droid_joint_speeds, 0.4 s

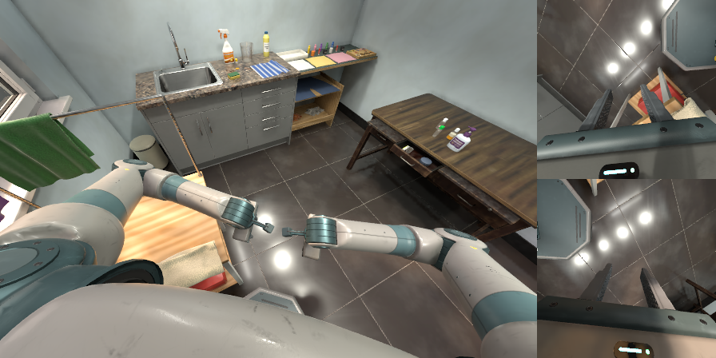R joints 48 27 -91 131 33 -102 9, 394 -67 931, 26 0 -97, 97 0 26, 60. L joints 53 40 -97 136 33 -93 8, 393 154 930, 25 0 -97, -97 0 -25, 60. Torso joints 902. Base. Head 14 52. Camera 129 20 1620, 59 15 -79, 24 -97 0

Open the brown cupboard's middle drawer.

[0.00, 0.00, 0.00, 0.00, 0.00, -0.01, 0.00, 0.53, 0.00, 0.00, 0.00, 0.00, 0.00, 0.00, 0.00, 0.53, 0.000, 0.052, -0.120, -0.604, 0.00, 0.00]
